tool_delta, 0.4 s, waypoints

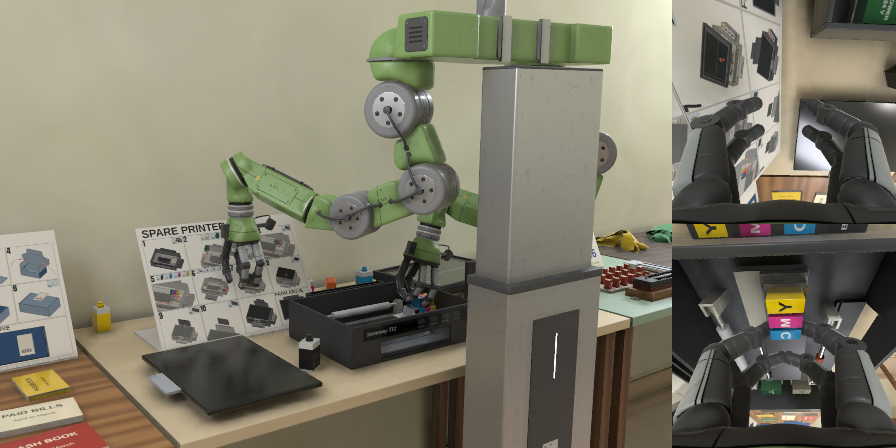R 185 479 1700, -25 96 -15, 55 1 -83, 25, tips 19 -18 145, 18 22 146, -18 5 141, -18 -4 141. L -218 417 1644, 0 100 0, 56 0 -83, 48, tips 18 32 146, 18 -32 146, -18 -32 146, -18 31 147. Base. Camera 567, 0 17 99, 100 0 0

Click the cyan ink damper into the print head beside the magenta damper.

R502500505500500500484t500500499i500499500m500499500r500501500 L500500500500500500501t500500500i500500500m500500500r500500500 B500500500
